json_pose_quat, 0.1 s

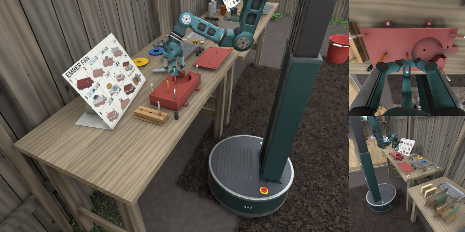R 435 98 948, 0 0 -100, -71 -71 0, 3, tips 0 -9 152, 9 5 152, -8 5 152. Base. Camera 161 1105 1543, 22 -74 -64, -97 -23 -6
{"arm": {"position": [0.435, 0.098, 0.948], "rotation": [0.001, -0.924, 0.382, 0.000], "gripper": 0.003, "thumb": [0.000, -0.009, 0.152], "index": [0.009, 0.005, 0.152], "middle": [-0.008, 0.005, 0.152]}, "base": [0.000, 0.000, 0.000]}

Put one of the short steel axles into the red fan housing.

{"arm": {"position": [0.435, 0.098, 0.943], "rotation": [0.002, -0.924, 0.382, -0.001], "gripper": 0.000, "thumb": [0.000, -0.002, 0.148], "index": [-0.001, -0.001, 0.146], "middle": [0.001, 0.000, 0.146]}}
